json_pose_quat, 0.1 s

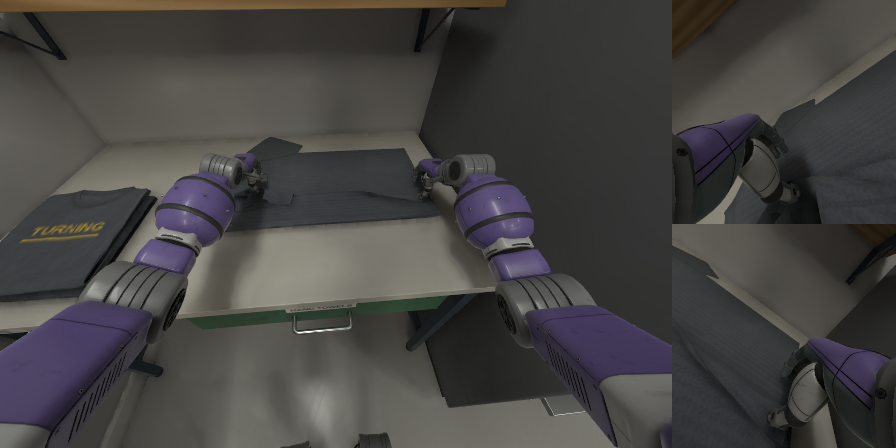R 695 -322 832, 23 0 -97, 97 0 23, 50, tips 15 14 125, 21 79 125, 4 79 125, -13 80 122. L 767 186 842, 33 0 -95, -95 0 -33, 49, tips 14 -15 125, 21 -79 125, 4 -79 125, -12 -80 122. Base. Head -6 49. Camera 172 -8 1285, 66 -6 -75, -10 -100 0
{"right": {"position": [0.695, -0.322, 0.832], "rotation": [0.083, 0.701, 0.704, 0.083], "gripper": 0.050, "thumb": [0.015, 0.014, 0.125], "index": [0.021, 0.079, 0.125], "middle": [0.004, 0.079, 0.125], "ring": [-0.013, 0.080, 0.122]}, "left": {"position": [0.767, 0.186, 0.842], "rotation": [0.118, -0.698, 0.697, -0.115], "gripper": 0.049, "thumb": [0.014, -0.015, 0.125], "index": [0.021, -0.079, 0.125], "middle": [0.004, -0.079, 0.125], "ring": [-0.012, -0.080, 0.122]}, "base": [0.000, 0.000, 0.000], "head": [-0.099, 0.851]}

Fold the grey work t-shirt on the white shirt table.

{"right": {"position": [0.722, -0.321, 0.833], "rotation": [0.103, 0.698, 0.701, 0.105], "ring": [-0.012, 0.079, 0.122]}, "left": {"position": [0.786, 0.185, 0.843], "rotation": [0.140, -0.694, 0.693, -0.136], "thumb": [0.015, -0.015, 0.125], "ring": [-0.012, -0.079, 0.122]}}
